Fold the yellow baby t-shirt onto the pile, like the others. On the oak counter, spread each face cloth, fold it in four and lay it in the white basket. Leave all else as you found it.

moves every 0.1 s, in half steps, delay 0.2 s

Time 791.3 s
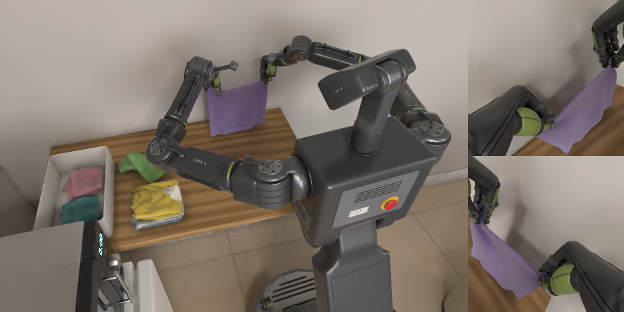C545 R522679531480598506447484583000t514537625i521553626m504549626r487547622l472549609e619655494 L478680517514598517504517402000t515461626i521448626m503450627r488453622l473451609e446665419

R512532472504496505500 L508532472505504503500
R514530469504498505500 L508530467503504502500
R515530467502498504500e523520497 L509528466504502500500
R515530467502496504500e523514497 L510528464506502501500
R514530466505496503500e521522496 L510528464506504501500
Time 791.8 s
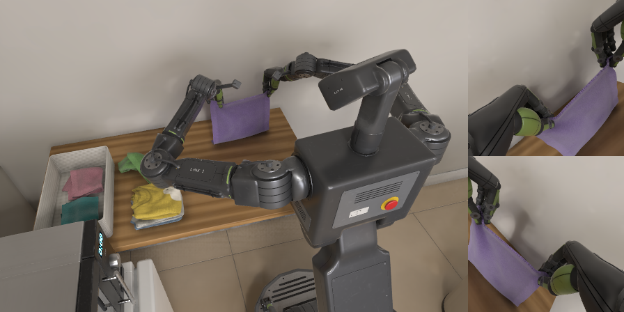C545 R524688524477597510445478581000t514538625i521554626m504549626r487547622l472549609e625662494 L480689510514597522502522402000t515461626i521448626m503450627r488453622l473451609e443670410

R514532466503496502500e519528495 L509528466
R515530467502496504500e522524495 L509528466503502502500
R514530469502498504500 L511530467503502502500
R514532469502498504500 L508530467504502500500
R514532469502496501500 L508530467504504500500
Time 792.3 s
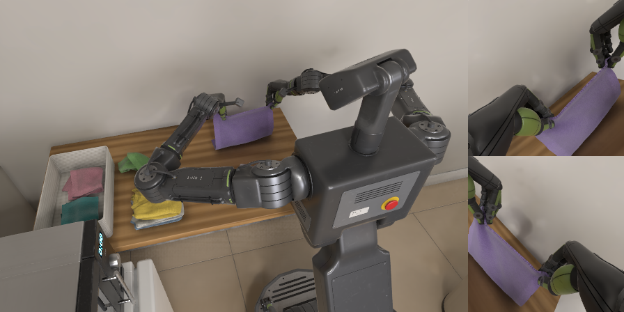C545 R527696516474596513443474578000t514538625i521554627m504549626r487547622l472549609e630667493 L483697502514596526499526404000t515461626i521448626m503450627r488453622l473451609e440672400

R513532468502496501500 L510530469
R513530468502498504500 L510530469502502501500
R514530469502498504500 L508530467503502502500
R514530469501496503500 L508530467503502502500
R514532466502496501500 L510528469503504499500
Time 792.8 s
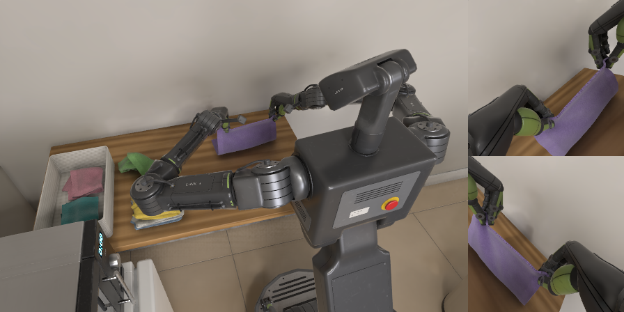C545 R529705508471595515442470576000t514538625i521554627m504550626r487547622l472549609e634674492 L486706494515595529497530405000t515461626i521448626m503450627r488453622l473451609e439674391

R514532466503498502500 L511528467503504499500
R514530469502498504500 L509530466503502502500
R514530469501496503500e515520491 L509530466503502502500
R514530466501496503500e512518491 L510528469
R514528466502496504500 L510528469502502501500
